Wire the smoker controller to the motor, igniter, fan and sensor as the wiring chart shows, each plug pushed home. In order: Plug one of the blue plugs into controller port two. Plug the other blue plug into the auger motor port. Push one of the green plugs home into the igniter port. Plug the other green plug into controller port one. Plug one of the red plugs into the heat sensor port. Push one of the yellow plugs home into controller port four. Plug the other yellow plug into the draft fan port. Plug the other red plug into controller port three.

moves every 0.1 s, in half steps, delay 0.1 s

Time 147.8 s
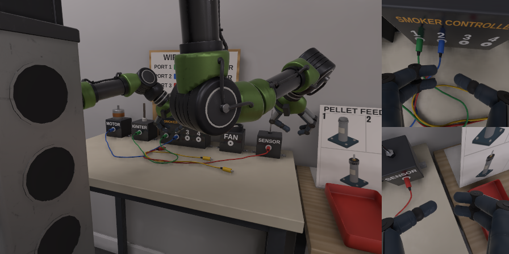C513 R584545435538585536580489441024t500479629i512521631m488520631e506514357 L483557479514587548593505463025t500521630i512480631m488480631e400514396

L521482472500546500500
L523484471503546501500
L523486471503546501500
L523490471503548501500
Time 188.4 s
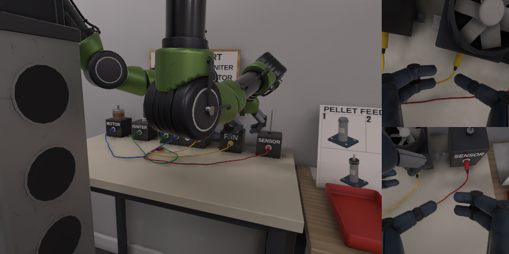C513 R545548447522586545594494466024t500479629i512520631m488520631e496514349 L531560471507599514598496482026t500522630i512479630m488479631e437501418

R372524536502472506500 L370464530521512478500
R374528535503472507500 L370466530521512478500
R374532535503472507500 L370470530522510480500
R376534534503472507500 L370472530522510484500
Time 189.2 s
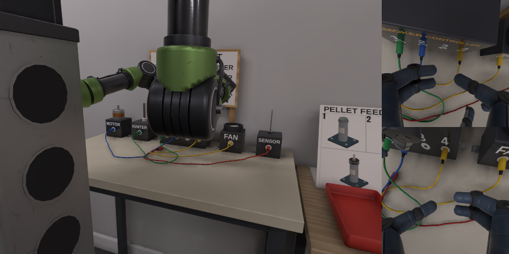C513 R503558459502586551600500496024t500479629i512520631m488520631e498514346 L489549481530589534593481467026t500522630i512479630m488479631e403514400

R386540532505474507500 L372488531516504506500
R403532527504478505500 L372492532515502509500
R424524521504482505500 L372494531514502512500
R453514513 L374496531512500514500
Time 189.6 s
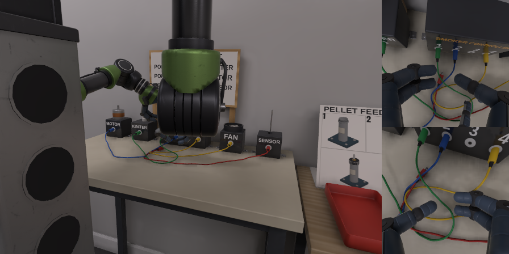C513 R484564465492585553599502510024t500479629i512520631m488520631e500514351 L467547487529586541592486463026t500522630i512479630m488479631e398514394

L380496530511500515500
R492500501501498502500 L398496525510500513500
L422498520506500510500
L451500512505500507500
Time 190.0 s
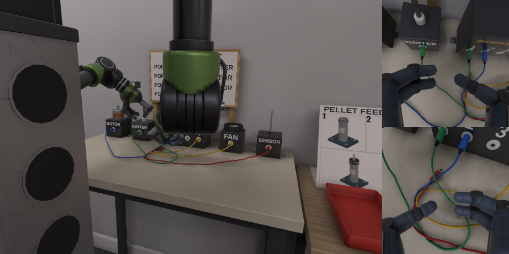C513 R478566467489584553599503515024t500479629i512520631m488520631e500514353 L447546492524585546592495462026t500522630i512479630m488479631e397514391

hold
hold
hold
hold
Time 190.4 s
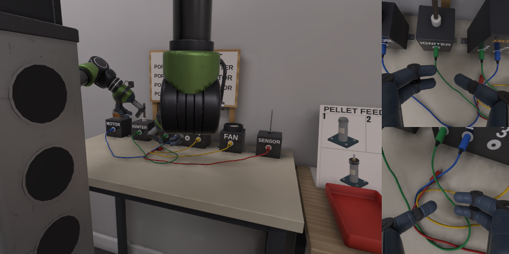C513 R478566467489584553599504515024t500479629i512520631m488520631e500514353 L441546494521585548593498462026t500522630i512479630m488479631e397514390

hold
R499500498
hold
hold
R501500497
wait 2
R500496506498508501500
R502492514499518503500
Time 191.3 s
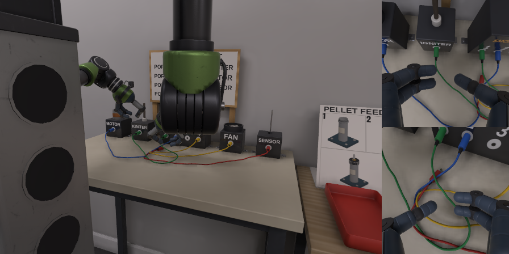C513 R478567466489584553599504515024t500479629i512520631m488520631e500514353 L441546494521585548593498462026t500522630i512479630m488479631e397514390

R501486523497528503500
R503482529498536505500
R503480533496540506500
R504480535496542506500
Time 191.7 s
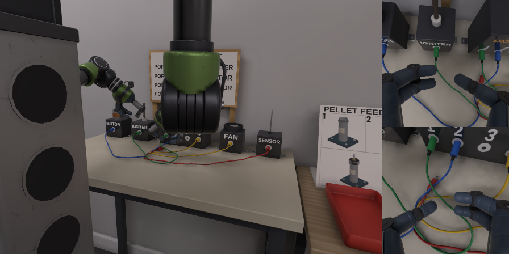C513 R478565471496585553600506499024t500479629i512520631m488520631e500514354 L441546494521585548593498462026t500522630i512479630m488479631e397514390

R505480537495542504500
R505478537497542503500
R504480535498542505500
R503480533498540505500
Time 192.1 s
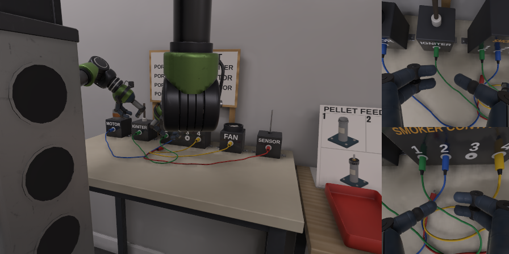C513 R479562477506586550596508474024t500479629i512520631m488520631e500514358 L441546494521585548593498462026t500522630i512479630m488479631e397514390

R503482527498534505500
R502486521499526503500
R500492511499516503500
R502496504500508500500
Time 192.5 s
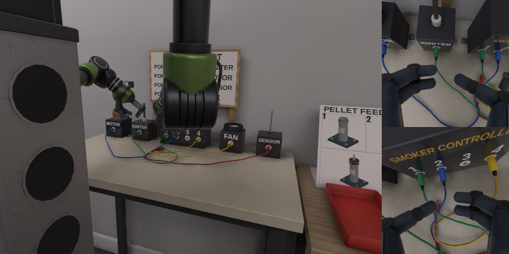C513 R480559482513587547590510457024t500479629i512520631m488520631e499514362 L441546494521585548593498462026t500522630i512479630m488479631e397514390

R502498499
hold
hold
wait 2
R499502492502492499500
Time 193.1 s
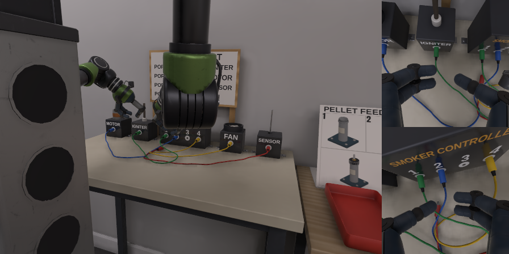C513 R480559482514587547589510455024t500479629i512520631m488520631e499514362 L441546494521585548593498462026t500522630i512479630m488479631e397514390

R497506482502482499500
R497510473503472497500
R497514467505464496500
R497516462504460494500
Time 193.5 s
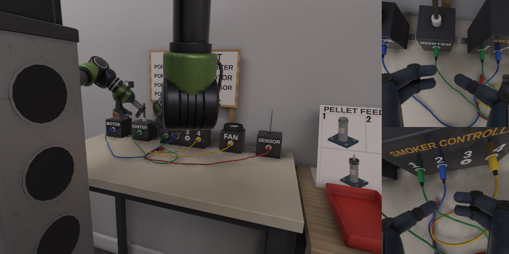C513 R480560479510587549593510464024t500479629i512520631m488520631e500514360 L441546494521585548593498462026t500522630i512479630m488479631e397514390

R496516460505458496500
R495514461505456496500
R495516461505456496500
R495516463505458496500
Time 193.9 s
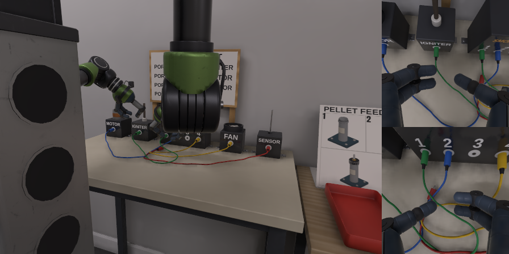C513 R479563473500585553599507488024t500479629i512520631m488520631e500514356 L441546494521585548593498462026t500522630i512479630m488479631e397514390

R496514465505460496500
R496512469505468496500
R496510476503474497500
hold
